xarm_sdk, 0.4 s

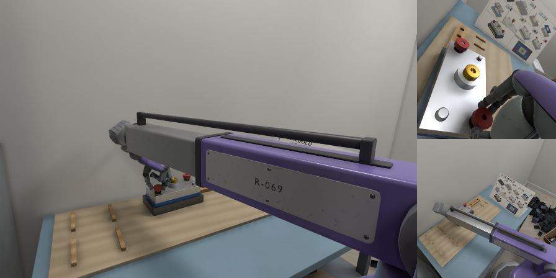R 735 262 110, 0 0 -100, -7 -100 0, 27, tips 16 25 122, 24 67 123, 6 68 123, -8 29 65, -17 31 56. Base. Camera -63 308 473, 94 -27 -23, -27 -96 4
arm.set_servo_cartesian([735.4, 261.7, 109.8, 180.0, 0.2, -4.1])
arm.set_gripper_position(249)
arm.move_thumb(15.8, 25.2, 122.0)
arm.move_index(23.8, 67.1, 123.5)
arm.move_middle(5.8, 68.0, 123.1)
arm.move_ring(-7.8, 28.6, 64.9)
arm.move_little(-16.6, 31.3, 56.4)
base.move(0.0, 0.0, 0.0)

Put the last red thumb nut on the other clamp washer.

arm.set_servo_cartesian([735.6, 262.3, 109.2, 180.0, -0.1, 40.7])
arm.set_gripper_position(352)
arm.move_thumb(15.1, 21.8, 122.0)
arm.move_index(24.0, 75.1, 122.8)
arm.move_middle(5.8, 73.0, 123.1)
arm.move_ring(-7.7, 29.5, 70.8)
arm.move_little(-17.2, 31.2, 64.0)
